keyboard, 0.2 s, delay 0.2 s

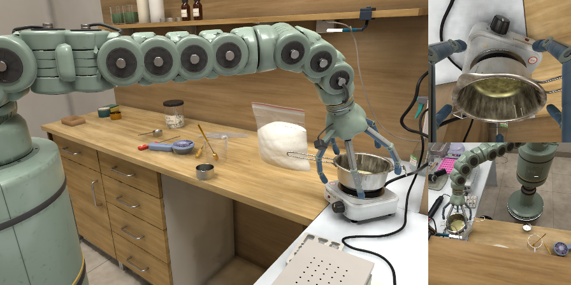R 344 363 765, 39 88 27, 25 -39 89, 160, tips 0 -86 192, 82 -27 192, 50 69 192, -50 69 192, -82 -27 192. Camera 485, -2 34 94, 100 5 0

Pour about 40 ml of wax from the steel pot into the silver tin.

-
